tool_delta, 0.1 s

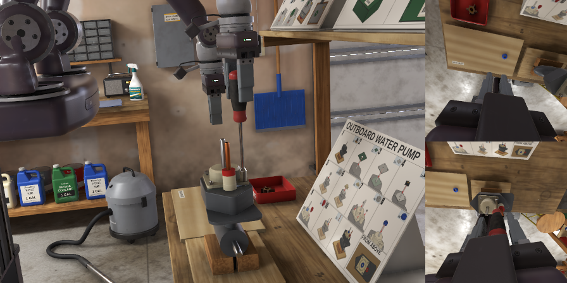R 44 142 996, -1 100 0, 39 0 -92, 48. L -9 249 1306, 1 100 0, 14 0 -99, 19. Base. Camera 533, -2 23 97, 100 7 0

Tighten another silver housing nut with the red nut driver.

R500501500500500443500 L500500500 B500500500
